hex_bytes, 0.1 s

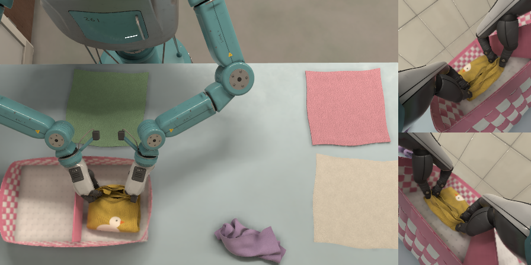R -313 1232 110, 18 95 -24, 21 -28 -94, 0, tips 17 35 125, 22 52 126, 6 49 126. L -202 1232 110, -17 95 -25, 19 28 94, 0, tips 15 -39 125, 22 -49 125, 6 -48 124. Base. Camera 2042, 0 97 23, 100 0 0

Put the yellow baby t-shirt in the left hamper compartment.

7F383980D7DB802809FFF8008008008008008008008008007EE7CA80E824806806FFF800800800800800800800800800800800800
